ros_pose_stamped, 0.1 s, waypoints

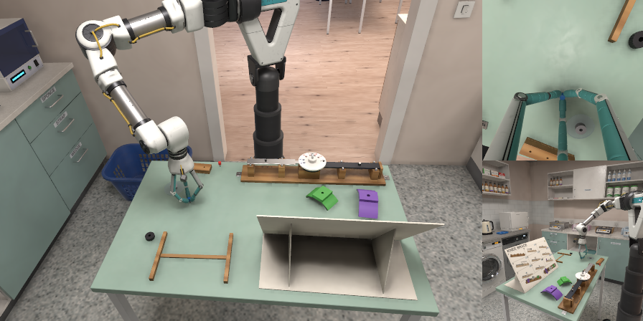R 315 -446 25, 0 0 -100, -56 -83 0, 7, tips 0 -9 199, 7 5 199, -10 6 199. Base. Camera 1171 -495 877, -74 22 -64, 34 94 -7
pose: {position: {x: 0.3150, y: -0.4465, z: 0.0254}, orientation: {x: 0.956, y: -0.294, z: 0.000, w: 0.001}}
gripper: {position: 0.0071}
thumb: {thumb_x: 0.0000, thumb_y: -0.0094, thumb_z: 0.1988}
index: {index_x: 0.0075, index_y: 0.0045, index_z: 0.1993}
middle: {middle_x: -0.0101, middle_y: 0.0059, middle_z: 0.1991}
base: {forward: 0.0000, left: 0.0000, turn_left: 0.000}

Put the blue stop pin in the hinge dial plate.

pose: {position: {x: 0.3296, y: -0.4091, z: 0.0482}, orientation: {x: 0.969, y: -0.246, z: -0.001, w: 0.000}}
gripper: {position: 0.0000}
thumb: {thumb_x: 0.0000, thumb_y: -0.0022, thumb_z: 0.1960}
index: {index_x: -0.0035, index_y: -0.0019, index_z: 0.1945}
middle: {middle_x: 0.0002, middle_y: -0.0006, middle_z: 0.1950}
